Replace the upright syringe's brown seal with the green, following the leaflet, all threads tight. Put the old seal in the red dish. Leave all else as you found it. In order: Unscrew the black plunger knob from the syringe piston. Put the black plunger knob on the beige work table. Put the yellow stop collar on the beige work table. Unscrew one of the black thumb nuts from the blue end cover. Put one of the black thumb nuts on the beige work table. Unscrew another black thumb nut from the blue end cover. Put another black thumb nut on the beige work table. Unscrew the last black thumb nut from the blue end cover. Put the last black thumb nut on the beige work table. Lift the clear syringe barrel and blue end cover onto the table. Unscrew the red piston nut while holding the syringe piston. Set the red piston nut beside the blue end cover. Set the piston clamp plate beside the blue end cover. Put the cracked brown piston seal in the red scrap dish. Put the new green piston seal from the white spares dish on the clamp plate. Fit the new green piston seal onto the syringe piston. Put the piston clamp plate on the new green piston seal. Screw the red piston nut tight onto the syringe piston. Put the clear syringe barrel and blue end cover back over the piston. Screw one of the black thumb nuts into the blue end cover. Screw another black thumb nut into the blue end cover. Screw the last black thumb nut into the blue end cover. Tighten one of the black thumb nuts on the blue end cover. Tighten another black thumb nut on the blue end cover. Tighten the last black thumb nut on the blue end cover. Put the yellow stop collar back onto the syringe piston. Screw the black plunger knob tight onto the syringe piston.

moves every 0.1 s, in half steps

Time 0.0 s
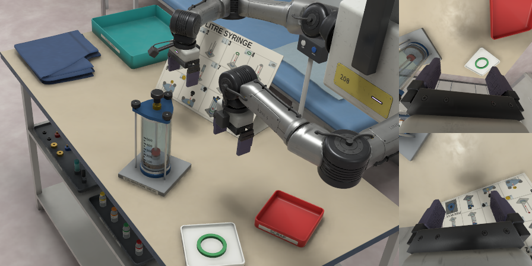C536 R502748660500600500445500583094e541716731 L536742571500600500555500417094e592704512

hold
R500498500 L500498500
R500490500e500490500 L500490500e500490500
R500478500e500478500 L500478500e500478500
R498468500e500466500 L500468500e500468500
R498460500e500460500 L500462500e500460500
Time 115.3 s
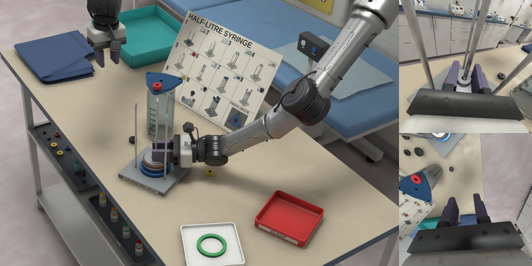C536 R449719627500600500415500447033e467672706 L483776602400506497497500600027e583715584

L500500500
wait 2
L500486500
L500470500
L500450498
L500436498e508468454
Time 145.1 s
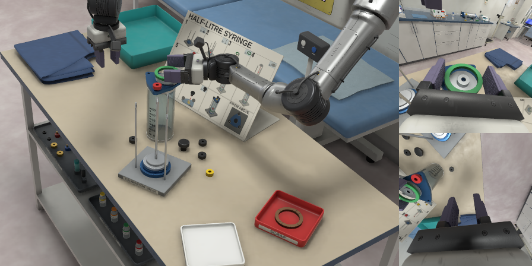C536 R449719627500600500415500447033e467672706 L489734651401509507507500600077e582714584

L497416480500494500500
L494426452500484502500
L491444422500474502500
L490470396500468500500e513482467
L489488384500464500500
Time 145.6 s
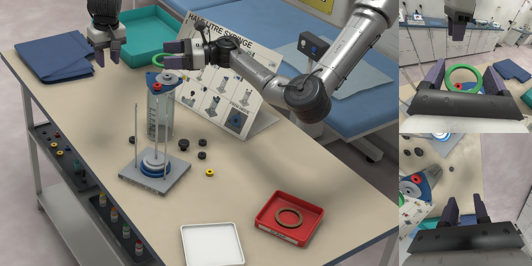C536 R449719627500600500415500447033e467672706 L487717636401509490490500600077e582708576

L489500380500462500500
L489504380500462500500
L489504386500464500500
L492508398500468500500
L495526430500476500500
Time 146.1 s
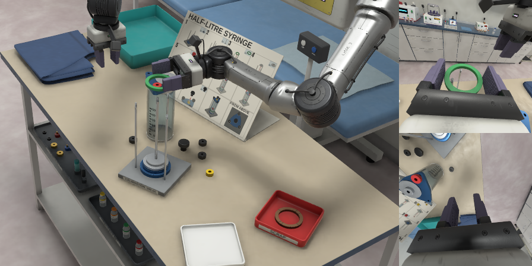C536 R449719627500600500415500447033e467672706 L485718606409509459459500591077e587707571

L498546462500486500500
L499560486
L500568496e505520518
L500572500e503520520
L500574502e503524522
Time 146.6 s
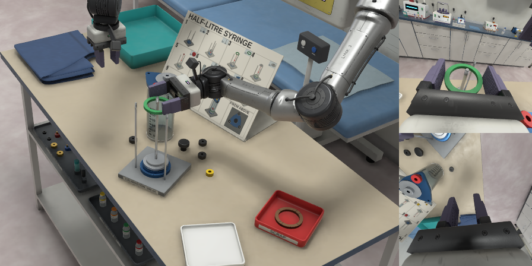C536 R449719627500600500415500447033e467672706 L484731601412509454453500588077e589712574

L500574502e503526526
L502574502500500500500e501524528
L502574500
L500576500
L500574500
